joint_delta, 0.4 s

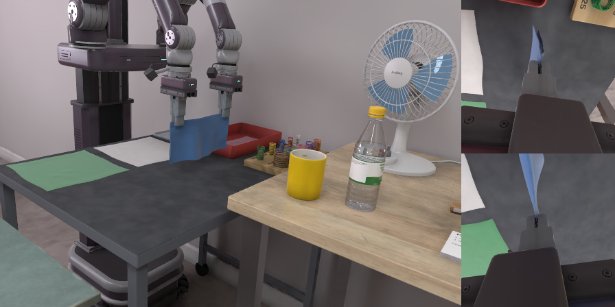R joints 3 45 19 81 0 35 -92, 517 -211 170, 0 0 -100, 100 0 0, 2. L joints -23 48 27 59 0 45 112, 521 -11 170, 1 0 -100, 100 -2 1, 2. Torso joints 822. Base. Camera 1293 -967 421, -58 76 -30, 78 62 7

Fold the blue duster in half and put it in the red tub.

R500461492520500529500498 L499460495522500526501498 B500500500
